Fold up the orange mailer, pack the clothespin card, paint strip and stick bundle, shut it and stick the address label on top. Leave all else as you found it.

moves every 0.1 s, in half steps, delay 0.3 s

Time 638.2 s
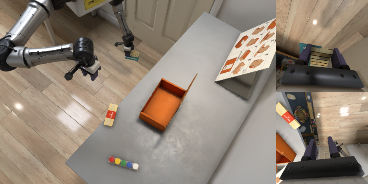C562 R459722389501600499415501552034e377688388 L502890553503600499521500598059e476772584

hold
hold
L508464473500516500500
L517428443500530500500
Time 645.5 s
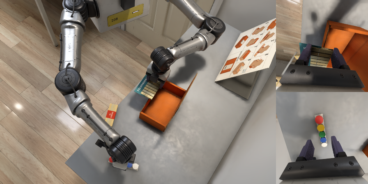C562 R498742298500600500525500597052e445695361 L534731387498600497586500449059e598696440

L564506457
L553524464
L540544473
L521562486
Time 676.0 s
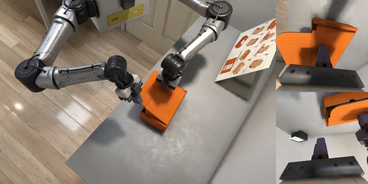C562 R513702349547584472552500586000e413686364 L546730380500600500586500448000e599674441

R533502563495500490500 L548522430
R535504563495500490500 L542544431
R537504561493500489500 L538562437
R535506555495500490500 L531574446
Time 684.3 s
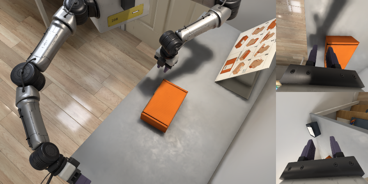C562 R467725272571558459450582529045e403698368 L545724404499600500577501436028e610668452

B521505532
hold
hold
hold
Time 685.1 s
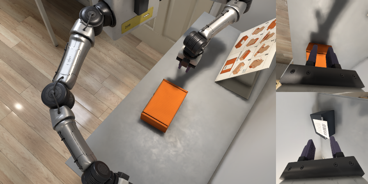C562 R512725263576558470446582521045e436698347 L569724405500600500585501448028e626668463

hold
hold
hold
R508520495
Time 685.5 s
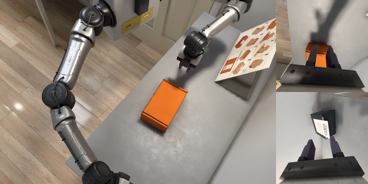C562 R513725263576558470446582521045e436698347 L570723404500600500585500448028e626668463

R515540491500498500500
R525546488
R529538486500498500500
R538526483
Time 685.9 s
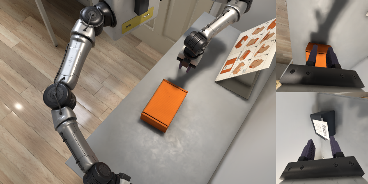C562 R514728262576558470446582521045e437699347 L570723404500600500585500448028e626668463

R542512482500498500460
R533502489500498500460
R519500494500500500460
R504500496498502500460
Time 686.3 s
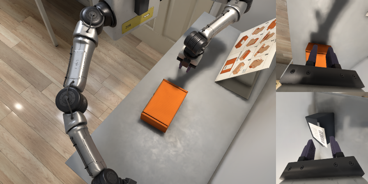C562 R521735259577558472446582520045e447703345 L570723404500600500585500448028e626668463

hold
R506498497
R508500497500500500500
hold
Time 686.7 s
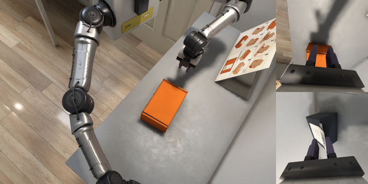C562 R523735258577558472446582520018e454703345 L569724405500600500585500448028e626668463

hold
hold
hold
hold
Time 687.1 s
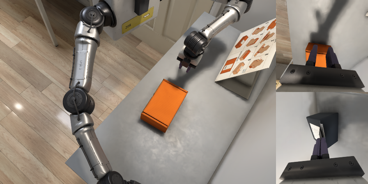C562 R524735258577558472446582520000e454703345 L570723404500600500585500448028e626668463

hold
R502484500 L545500516500490500500
R502466500 L590500532500480500500
R494436503 L611498542500476500500
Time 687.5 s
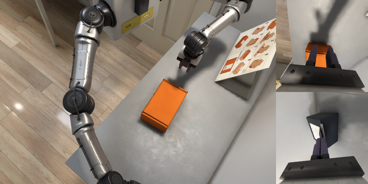C562 R524735258577558472446582520000e454703345 L570723404500600500585500448028e626668463

R487414511e460456499 L599498537500478500500
R489412531e438454503 L560500521500486500500
R505428557
R523460580
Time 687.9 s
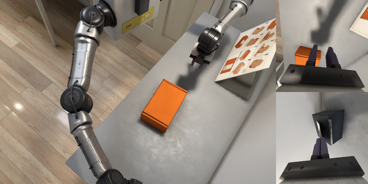C562 R524726258577557472446582520000e452700344 L588723411500600500592500460028e633670475

R536486593 L500500502
R542498600
R542500598e465488509
R542500596500500500500e473486508
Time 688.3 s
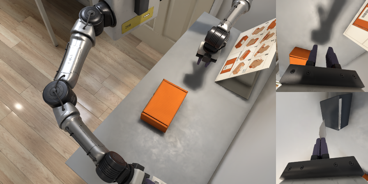C562 R526713271576558471446582520000e438693346 L593723412499600500593500464028e636670482

R542500596e484488505
R542500598e490494503
R542500598e500494500
R542500596e504494498
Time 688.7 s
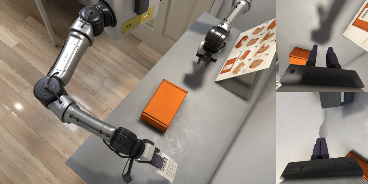C562 R535713292576558471446582520000e430690348 L593723413500600500593500464028e636670482

R542500596
R542502598
R542500598500502500500
R542502596
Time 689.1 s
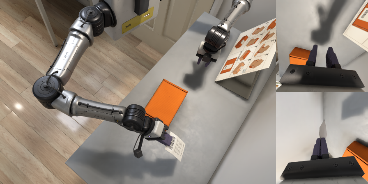C562 R544713313576558471446582520000e430689348 L593723413500600500593500464028e636670482

R544502596
R544502596
R544500596
R544502594e565502490
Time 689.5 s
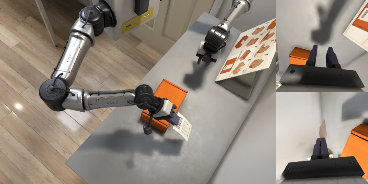C562 R553713334576558470446582520000e435690346 L593723413500600500593500464028e636670482

R548504592502500500500 Le500494502
R550506591
R549506585
R531506555
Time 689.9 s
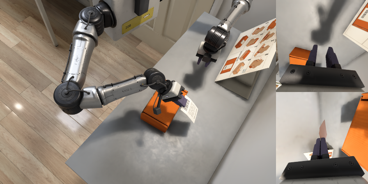C562 R563714354576558470446582520000e448692344 L593723413500600500593500464028e636671482

hold
hold
R498500498
hold
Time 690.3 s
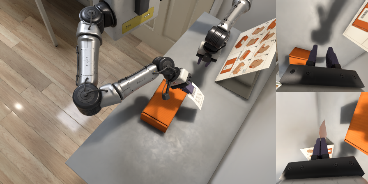C562 R572714369576558470446582521000e464693343 L593723413500600500593500464028e636670482

hold
R502500498
R502500498
hold
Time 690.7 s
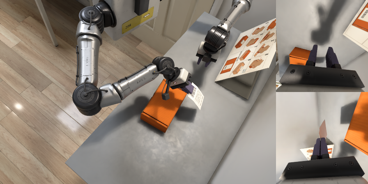C562 R571714368576558470446582521000e464693343 L593723413500600500593500464028e636670482

L500500500
hold
hold
B497500495
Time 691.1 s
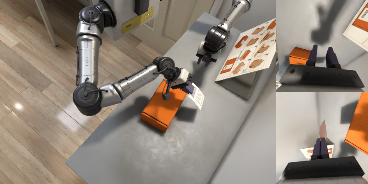C562 R572714368576558470446582521000e465693343 L593723413500600500593500464028e636670482

B490498480
B481496463
B476494451
B476493451
B481495461
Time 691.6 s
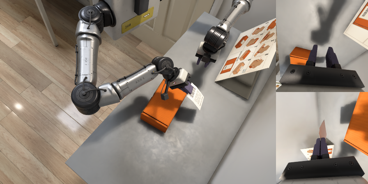C562 R569714367576558469447582522000e460693345 L591723411500600500592500461028e635670480

B490497480
hold
hold
hold
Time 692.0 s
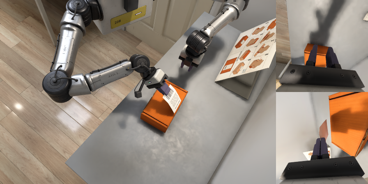C562 R543715365570558459450581529000e434693358 L570723406499600500586501449028e625670467

hold
hold
hold
hold
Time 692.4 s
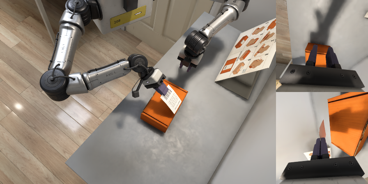C562 R543714365570558458450582529000e433693358 L571723405500600500586500449028e624670466

R496518498 L489502467
R492534497500502500500 L476506434
R492536497 L467508417
R496530500 L469508415
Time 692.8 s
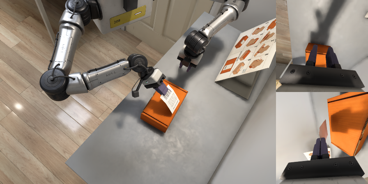C562 R542714365570558458450582529000e433693358 L570723405500600500586500449028e624670466

R492528505 L471506417
R485528511 L471506419e445504437
R481530510 L469506417e441504439
R483532511 L469508417e439506443
